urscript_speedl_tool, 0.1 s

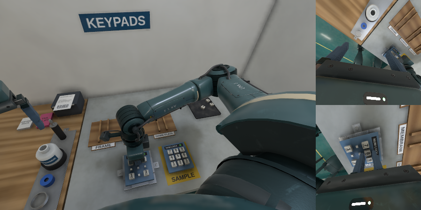R -74 484 250, -1 100 1, -22 -1 98, 23. L -338 266 188, 0 100 0, 78 0 62, 110. Base. Head -39 42. Camera 540, 0 67 74, 100 0 0

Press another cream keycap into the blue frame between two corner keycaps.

speedl(in_tool([-0.092, 0.086, -0.025, -0.01, 0.01, 0.39]), a=5) # right
rq_move(196) # right
speedl(in_tool([0.000, 0.000, 0.000, 0.00, 0.00, 0.00]), a=5) # left
rq_move(0) # left
set_base([0.000, 0.000, 0.00])
set_head([0.00, 0.00])
